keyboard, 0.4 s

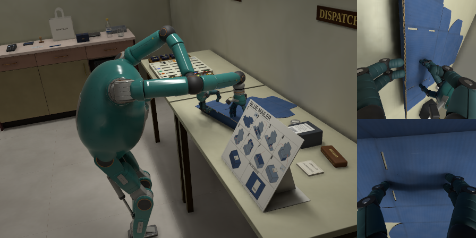R 267 860 1839, 2 100 -1, -47 1 88, 115, tips 0 -66 146, 12 66 146, -12 65 147. L 134 794 1889, 53 80 29, 70 -60 39, 45, tips 0 32 129, 12 -31 130, -12 -29 130. Base. Camera 879, -4 41 91, 100 9 0

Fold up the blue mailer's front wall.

R> d1 w1 i1 j1 x15 L> d28 f19 w30 k3 j6 x1 middle 0 -1 0
